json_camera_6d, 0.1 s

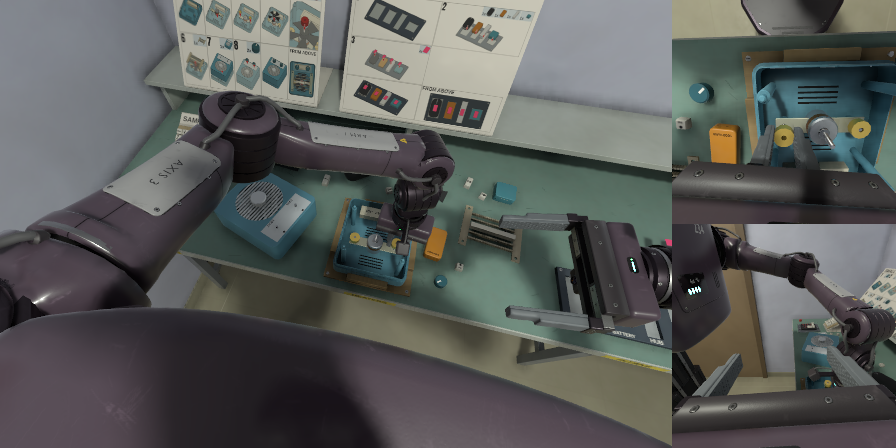R 222 50 365, -96 -6 28, 19 -87 45, 110. L 148 47 712, 0 51 86, -94 -30 18, 23. Base. Camera 704, 0 -50 -86
{"right": {"position": [0.222, 0.050, 0.365], "rotation": [-0.219, -0.487, -0.845, 0.187, -0.871, 0.453], "gripper": 0.110}, "left": {"position": [0.148, 0.047, 0.712], "rotation": [-0.354, 0.807, -0.474, -0.935, -0.303, 0.182], "gripper": 0.023}, "base": [0.000, 0.000, 0.000]}

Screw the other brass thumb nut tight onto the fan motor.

{"right": {"position": [0.222, 0.050, 0.365], "rotation": [-0.220, -0.486, -0.846, 0.187, -0.872, 0.453], "gripper": 0.110}, "left": {"position": [0.148, 0.049, 0.716], "rotation": [-0.354, 0.807, -0.472, -0.935, -0.303, 0.183], "gripper": 0.015}, "base": [0.000, 0.000, 0.000]}
